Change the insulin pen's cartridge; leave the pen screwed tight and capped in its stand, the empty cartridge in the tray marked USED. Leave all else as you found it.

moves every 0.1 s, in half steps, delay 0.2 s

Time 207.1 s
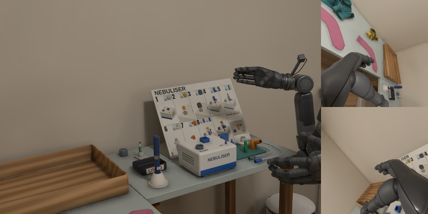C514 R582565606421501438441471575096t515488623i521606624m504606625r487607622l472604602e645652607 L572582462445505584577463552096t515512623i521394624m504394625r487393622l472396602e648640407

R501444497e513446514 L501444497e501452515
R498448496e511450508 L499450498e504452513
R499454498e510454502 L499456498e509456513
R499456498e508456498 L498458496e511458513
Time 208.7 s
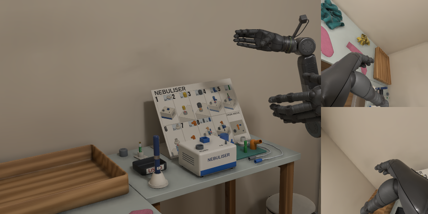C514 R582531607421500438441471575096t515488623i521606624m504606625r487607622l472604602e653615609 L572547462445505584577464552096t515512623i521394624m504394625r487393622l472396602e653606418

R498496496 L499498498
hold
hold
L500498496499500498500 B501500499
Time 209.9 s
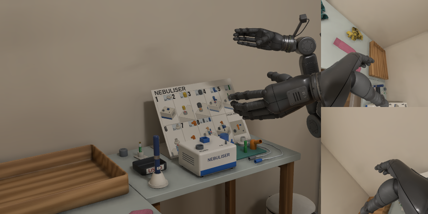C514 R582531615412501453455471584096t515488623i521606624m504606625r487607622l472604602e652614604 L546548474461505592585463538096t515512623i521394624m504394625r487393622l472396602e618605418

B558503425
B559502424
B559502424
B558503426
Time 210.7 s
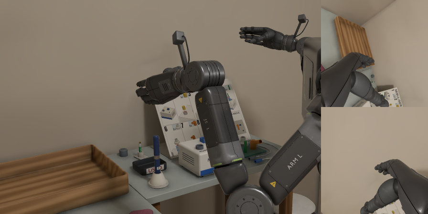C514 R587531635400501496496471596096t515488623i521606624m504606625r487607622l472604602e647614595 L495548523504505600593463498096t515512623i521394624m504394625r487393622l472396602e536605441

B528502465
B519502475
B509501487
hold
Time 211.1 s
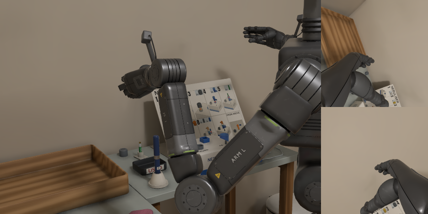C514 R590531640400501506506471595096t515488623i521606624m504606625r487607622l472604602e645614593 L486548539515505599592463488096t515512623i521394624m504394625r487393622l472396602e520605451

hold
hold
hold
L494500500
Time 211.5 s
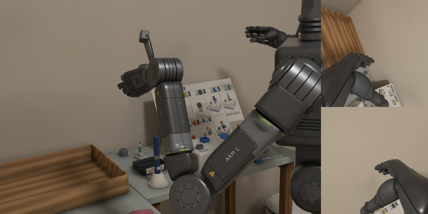C514 R591531640400501508507471595096t515488623i521606624m504606625r487607622l472604602e645614593 L486547540516505599592463487096t515512623i521394624m504394625r487393622l472396602e516605454

hold
hold
hold
hold
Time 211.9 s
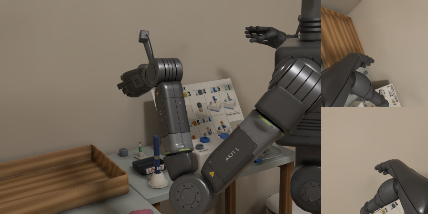C514 R591531640400501508507471595096t515488623i521606624m504606625r487607622l472604602e645614593 L485548540516505599592463487096t515512623i521394624m504394625r487393622l472396602e516605454

E510504
E535514
E568528
E596539
E610545
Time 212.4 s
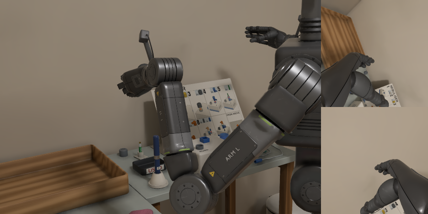C514 R591531640400501508507471595096t515488623i521606624m504606625r487607622l472604602e645614593 L486547540516505599592463487096t515512623i521394624m504394625r487393622l472396602e516605454

E606543
E584534
hold
hold
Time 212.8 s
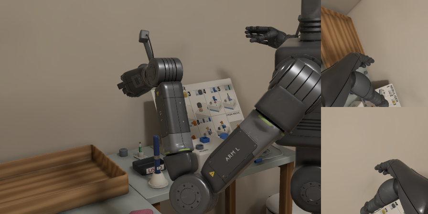C514 R591531640400501508507471595096t515488623i521606624m504606625r487607622l472604602e645614593 L486547540516505599592463487096t515512623i521394624m504394625r487393622l472396602e516605454

hold
hold
hold
hold
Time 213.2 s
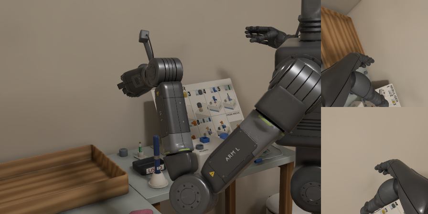C514 R591531640400501508507471595096t515488623i521606624m504606625r487607622l472604602e645614593 L486547540516505599592463487096t515512623i521394624m504394625r487393622l472396602e516605454

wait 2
R494498499
R489500497502498499500
R481502495502496496500e491502505
R472504496504494495500e486502508
R462506495504490495500e481502512
R454508493505488492500e477502512
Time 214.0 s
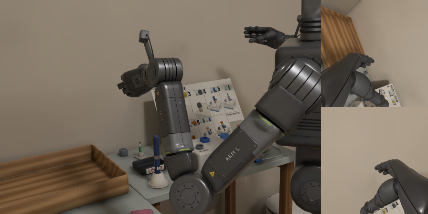C514 R589531639400502506505470595096t515488623i521606624m504606625r487607622l472604602e643614594 L486547540516505599592463487096t515512623i521394624m504394625r487393622l472396602e516605454

R446508489508486490500e473500514
R438508484510486489500e470500516
R432508481512484488500e467500518
R426508475514482489500e462498519
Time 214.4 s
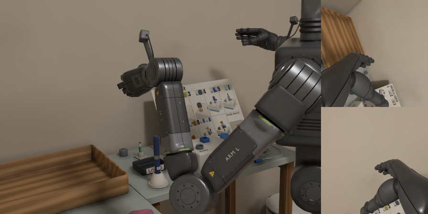C514 R579533638400507497495465594096t515488623i521606624m504606625r487607622l472604602e638615597 L486547540516505599592463487096t515512623i521394624m504394625r487393622l472396602e516605454

R420508469516480488500e459498521
R415508461519478486500e455496523
R412508456523476484500e454492524
R408508446526474484500e451490523
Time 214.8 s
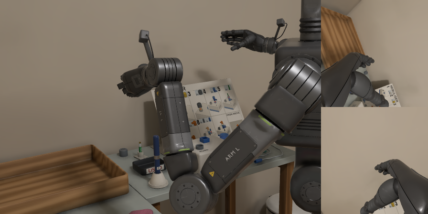C514 R566535633402515487482459589096t515488623i521606624m504606625r487607622l472604602e632615599 L486548540516505599592463487096t515512623i521394624m504394625r487393622l472396602e516605454

R408508439528474485500e449490524
R409508432531472486500e448488525
R410508426535472485500e446484524
R414510417538470486500e446478524
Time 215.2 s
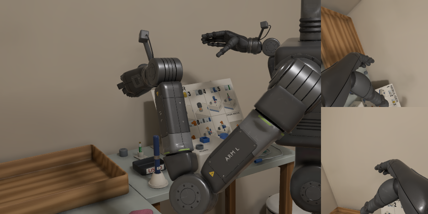C514 R546538621409531473459445573096t515488623i521606624m504606625r487607622l472604602e619612606 L485548540516505599592463487096t515512623i521394624m504394625r487393622l472396602e516605454

R418512412543472485500e446478524
R423516406544472484500e445476525
R429520405545470486500e445472522
R437524402548470487500e449472520
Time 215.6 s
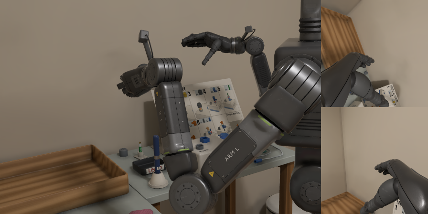C514 R529542604420549466441434546096t515488623i521606624m504606625r487607622l472604602e608608611 L485548540516505599592463487096t515512623i521394624m504394625r487393622l472396602e516605454

R444526405550472490500e452470521
R451530406553472491500e453466519
R459536410553472491500e457466517
R466540415551472492500e461464517
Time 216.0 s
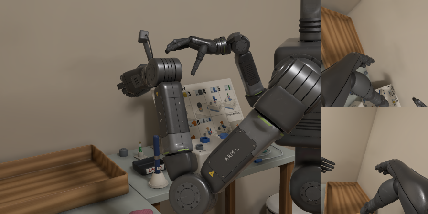C514 R518547588430565470430430514096t515488623i521606624m504606625r487607622l472604602e600603614 L485548540516505599592463487096t515512623i521394624m504394625r487393622l472396602e516605454

R473544422551474492500e463464516
R477546429551474492500e463464516
R483548438550474493500e466464514
R488550446548476494500e473464514
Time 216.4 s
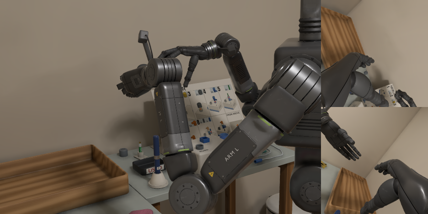C514 R510556571439578484426437475096t515488623i521606624m504606625r487607622l472604602e592596617 L485548540516505599592463487096t515512623i521394624m504394625r487393622l472396602e516605454

R493550455548478494500e475464513
R496548463546478495500e477466512
R498548471542480495500e480470510
R500546477537482496500e485472509
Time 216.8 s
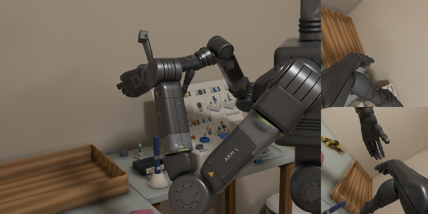C514 R507567561445583503430456443096t515488623i521606624m504606625r487607622l472604602e585588620 L485548540516505599592463487096t515512623i521394624m504394625r487393622l472396602e516605454

R501542483536484497500e486472508
R502538487533484496500e488476507
R502534492530486495500e488476507
R504530495526488496500e490478506
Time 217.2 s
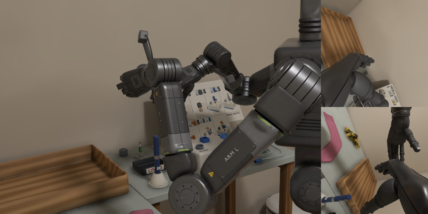C514 R507578556446581521439480423096t515488623i521606624m504606625r487607622l472604602e581581622 L485548540516505599592463487096t515512623i521394624m504394625r487393622l472396602e516605454

R503524498522492498500e493482504
R503518498518492498500e495486503
R503514498512494497500e497490502
R504510500508496497500e498494504
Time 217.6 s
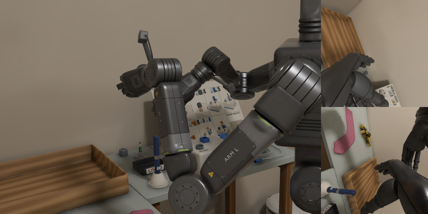C514 R507584556446578532445495417096t515488623i521606624m504606625r487607622l472604602e579577623 L485548540516505599592463487096t515512623i521394624m504394625r487393622l472396602e516605454

hold
R502500499
hold
hold
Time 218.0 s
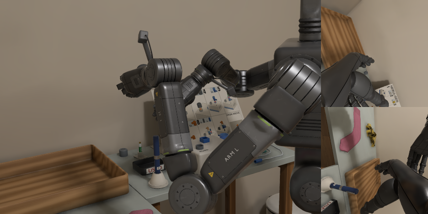C514 R507586556446577534447500415096t515488623i521606624m504606625r487607622l472604602e579576624 L485548540516505599592463487096t515512623i521394624m504394625r487393622l472396602e516605454

hold
hold
hold
R503496498
hold
R503496498
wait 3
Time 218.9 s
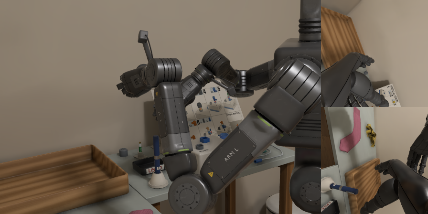C514 R507585556446577534447500415096t515488623i521606624m504606625r487607622l472604602e579576624 L485548540516505599592463487096t515512623i521394624m504394625r487393622l472396602e516605454

hold
Ri501500500m501500500r500484501l500495502
Ri502500500r500456492l502471507
Ri502500500m502500500r502439465l506443491
Rr503454448l507443463
Rl504469455
Rr501497482l500493469
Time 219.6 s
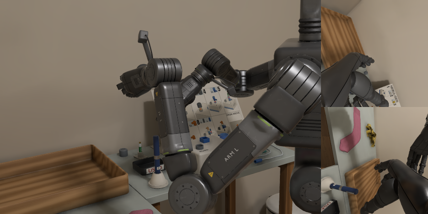C514 R507585556446577534447500415096t515488623i523605624m505606625r488559610l474570608e579576624 L485548540516505599592463487096t515512623i521394624m504394625r487393622l472396602e516605454

Rl500500490
Rr500501496l501501495
Rr500501496
Rl500501499 Li501500500m501500500r500516501l500505502
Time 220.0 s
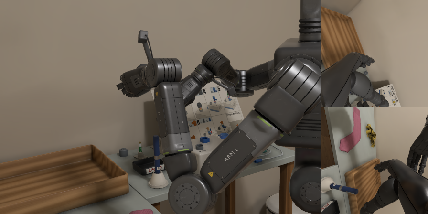C514 R507585556446577534447500415096t515488623i523606624m506606625r490539570l478538562e579576624 L485548540516505599592463487096t515512623i521394624m504394625r487393622l472396602e516605454

Rl500500499 Li502500500r500543492l502529507
Rl500499500 Li502500500m502500500r502561465l506557491
Rl501500500 Lr503546448l507557463
Ll504531455
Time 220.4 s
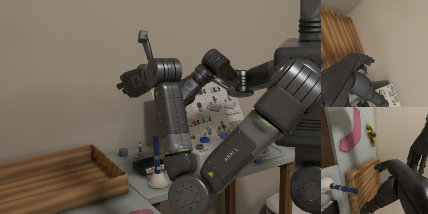C514 R507585556446577534447500415096t515488623i523606624m506606625r490540566l479539559e579576624 L485548540516505599592463487096t515512623i523395624m505394625r487427618l473417609e516605454

Ll500507469
Ll500500490
Rt500502500i500495501m500498500 Lt500499500i500505501m500502500r500499496l501499495
Rt500507501i500490501m500493500 L502510496499500503500t500493501i500510501m500507500
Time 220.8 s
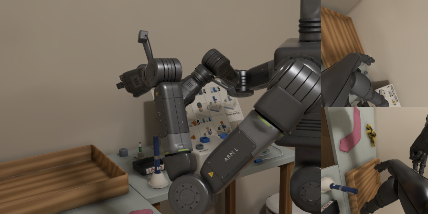C514 R507585556446577534447500415096t515488623i523606624m506606625r490540566l479539560e579576624 L485548540516505599592463487096t515512623i523394624m506394625r490460570l478462564e516605454

Rt500512501i500486501m500488500 L504526495498500504500t500489501i500514501m500512500
Rt500514501i501488500m500488500 L505554490495500508500t500485501i501512500m500512500
Rt500511500i501489500m500488500 L508578486494500513500t500487500i501511500m500512500
Rt500509500i500489500m500488500 L507602481492500517500t500488500i500511500m500512500
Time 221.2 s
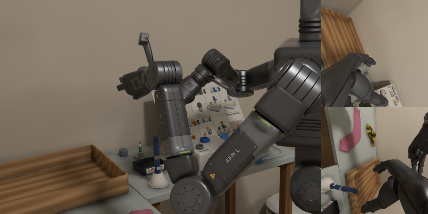C514 R507585556446577534447500415087t515495624i523595626m506599625r490540566l479539560e579576624 L485550540516506599592464487087t515505624i523405626m506401625r490460567l479461559e518607452

Rt500511500i500488500m500488500 L509612480491500520500t500487500i500512500m500512500
Rt500512500i500490500m500488500 L509616480491500520500t500487500i500510500m500512500
Rt500511500i500495500m500493500 L510612482490500518500i500505500m500506500
Rt500503500i500497500m500495500 L508610483490500518500t500498500i500503500m500505500
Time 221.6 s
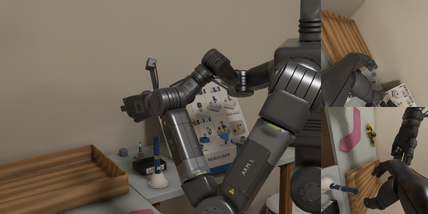C514 R507585556446577534447500415057t515509624i524580626m506583625r490540566l479539560e579576624 L486570536515513598596474488055t515489624i524420626m506417625r490460567l479461559e532616441

R500500500t500503500m500497500 L508610483490500518500m500501500
R498506501i500497500 L507606489492500517500t501490498i499507498m500506498r500500498l500500499
R495514503t501511498i499494499m500494499r500500498l500500498 L507596500492500514500t500499500i500501500m500501500r500500499l500500501
R489526509t500501500i500500499m500499500r499500500l499500500 L507586519493500511500t500490498i500504499m500505499r500500498l500500499
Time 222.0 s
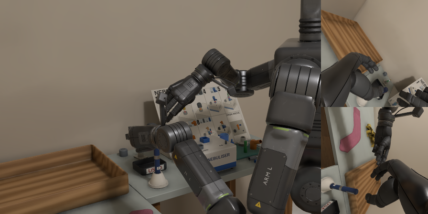C514 R507585556446577534447500415040t515518625i524573626m506574625r490540566l479539560e579576624 L488596532513522597599487490041t515482624i524427626m506425625r490460566l479461559e550620427

R484536512i500502500 L506576536495500510500t499503501i500497501m500499501r500500501l500500501
R481542514501500502500r500500501l500500501 L505570551495500508500
R480542513 L507568557497500507500
R481542512 L508566559497500507500
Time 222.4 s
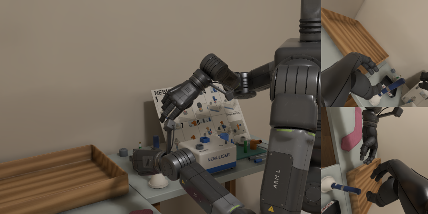C514 R505590557446577534447500415035t515522624i524572625m506572625r490540566l478539559e581579624 L489611536511527596599494490030t515474623i524430625m506429625r490460565l479461559e555622428

R483540511 L507560552497500507500
R486532508 L505544539496500505500
R491522505 L503528524
R495510503 L503514512
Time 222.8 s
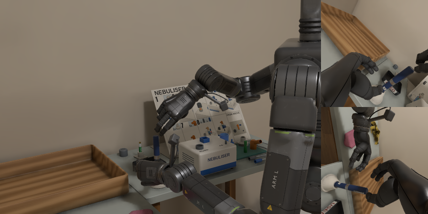C514 R501599560445576534447500415038t515520624i524573625m506573625r490540566l479539560e584582623 L490625547510529595599499490037t515479625i523427626m506427625r490460566l479461560e557625438

hold
L500500500
hold
hold
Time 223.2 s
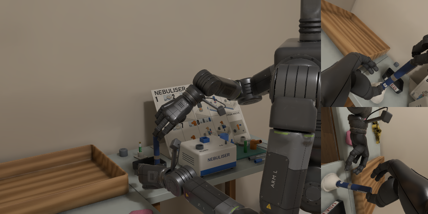C514 R500602561445576534447500415038t515520624i524573625m506573625r490540566l479539560e585584623 L491630551510531595599500490037t515479625i523427626m506427625r490460566l479461560e558626441

hold
hold
L499496498
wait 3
R499504503500492500500t500503500i500499500m500499500 L500502504504504500500t500498500i500501500
R497510507500484500500t500508499i500497500m500497499r500500499l500500499 L501506513512508500500t501492499i500504499m500503499r500500499l500500499
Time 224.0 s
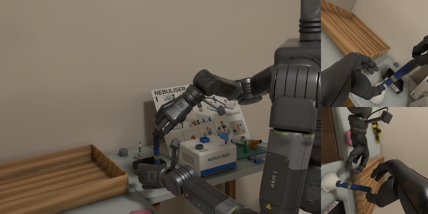C514 R500602561445576534447500415038t515520624i524573625m506573625r490540566l479539560e585584623 L491629551510531595599500490037t515479625i523427626m506427625r490460566l479461560e558626441

R495518515499474498500t500504500i500499500m500498500r500500499l501500500 L502512527520514497500t500498500i500502500m500502500r499500500
R494522518499468498500t500499500r500500501 L502516534526518496500t501494499i500503500m500503500r500500499
R494520518500470500500m500501500r500500501l500500501 L499514529524516497500t500503500i501500500m500501500r500500501
R494514513500478500500 L496512517517510497500l500500501
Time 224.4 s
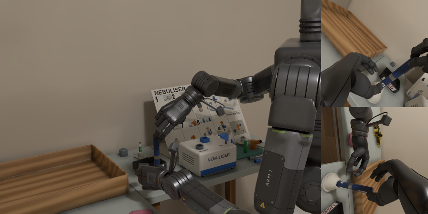C514 R499605562442577527459500409031t515525624i524571625m506571625r490540565l479539559e589581627 L492631555517521596598500483030t515475624i523430625m506429625r490460566l478461559e547622438

R497506507 L500504507508506497500i500499500
R500502500500496500500 L503500501t500501500
Lr500500499
hold
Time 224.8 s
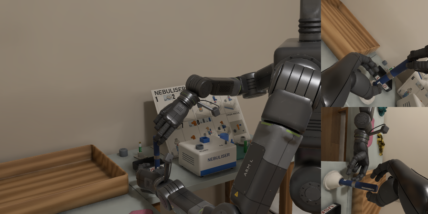C514 R498608564439577519471500404034t515522624i524572625m506572625r490540566l478539560e591579628 L491632558524511597597500476032t515477624i524430625m506430625r490460567l478461560e536617437

hold
hold
L503498508503500501500
L506498517
L508498524
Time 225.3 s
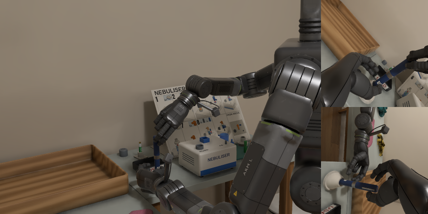C514 R498608564438577519471500404034t515522624i524572625m506572625r490540566l478539560e591579628 L492632558524511596597500476032t515477624i524430625m506430625r490460566l478461560e536617437

L507496526
L505498520
L505498511
hold
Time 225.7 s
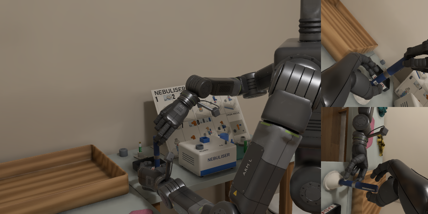C514 R498608564439577519471500404034t515522624i524572625m506572625r490540566l478539560e591579628 L493632563524510597597501476032t515477624i524430625m506430625r490460566l478461560e537619441

hold
hold
Lt500496500i500505500m500504500
hold
Lt500496500i500505500m500504500
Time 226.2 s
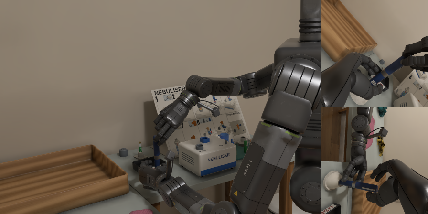C514 R498608564439577519471500404034t515522624i524572625m506572625r490540566l478539560e591579628 L493632564524510597597501476032t515477624i524430625m506430625r490460566l478461560e538619442

Lt500497500i500505500m500504500
Lt500497500i500505500m500504500
Lt500497500i500505500m500504500
Lt500496500i500505500m500504500
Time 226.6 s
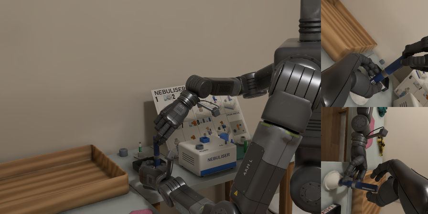C514 R498608564438577519471500404034t515522624i524572625m506572625r490540566l478539560e591579628 L493632564524510597597501476020t515472624i524437625m506435625r490460566l478461560e538619442

Lt500501500i500500499m500504500
Li500500499m500504500
Lt500496499i500503499m501500500
Lt501488497i499507499m500502498r500500498l501500498
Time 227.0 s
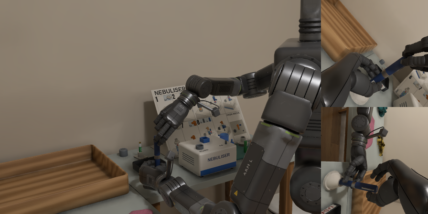C514 R498608564438577519471500404034t515522624i524572625m506572625r490540566l478539560e591579628 L493632564524510597597501476017t515472625i524439625m506440625r490460566l478461560e538619442

Lt501482495i498509498m500505497r500500497
Lt501482495i498510497m499507497r500500497l501500497
Lr500500497
Lr500500497l501500497
